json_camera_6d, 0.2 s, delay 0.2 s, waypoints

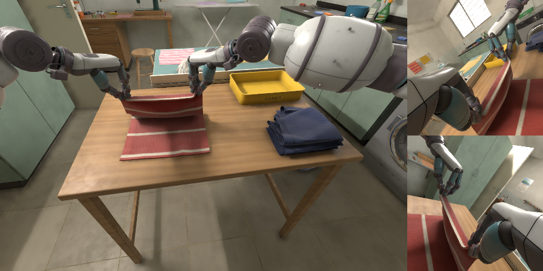R -24 -163 634, -24 59 77, -76 -61 23, 0, tips 21 47 154, 31 63 155, 4 59 153. L -263 -141 609, 18 54 82, -57 74 -36, 0, tips 18 -44 153, 30 -61 155, 7 -63 155. Base. Head -10 42. Camera 465, 0 -74 -67
{"right": {"position": [-0.024, -0.163, 0.634], "rotation": [-0.608, 0.532, -0.590, -0.758, -0.610, 0.231], "gripper": 0.000, "thumb": [0.021, 0.047, 0.154], "index": [0.031, 0.063, 0.155], "middle": [0.004, 0.059, 0.153]}, "left": {"position": [-0.263, -0.141, 0.609], "rotation": [0.802, 0.404, -0.440, -0.571, 0.737, -0.363], "gripper": 0.000, "thumb": [0.018, -0.044, 0.153], "index": [0.030, -0.061, 0.155], "middle": [0.007, -0.063, 0.155]}, "base": [0.000, 0.000, 0.000], "head": [-0.173, 0.731]}

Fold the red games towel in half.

{"right": {"position": [-0.022, -0.143, 0.624], "rotation": [-0.606, 0.531, -0.592, -0.763, -0.600, 0.243], "gripper": 0.000, "thumb": [0.026, 0.086, 0.136], "index": [0.028, 0.036, 0.142], "middle": [0.007, 0.048, 0.147]}, "left": {"position": [-0.261, -0.122, 0.599], "rotation": [0.804, 0.400, -0.439, -0.571, 0.726, -0.383], "gripper": 0.000, "thumb": [0.026, -0.083, 0.136], "index": [0.028, -0.037, 0.142], "middle": [0.007, -0.049, 0.148]}, "base": [0.001, 0.000, 0.000], "head": [-0.174, 0.731]}
